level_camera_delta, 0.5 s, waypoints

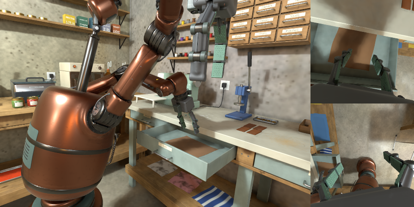R 108 17 343, 0 100 1, -52 1 -86, 138. L 190 296 847, 34 90 26, 60 1 -80, 77. Camera 1200, 1 20 98, 100 -4 0

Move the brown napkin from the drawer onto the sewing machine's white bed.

R494500492499502500500 L553619508502501496500
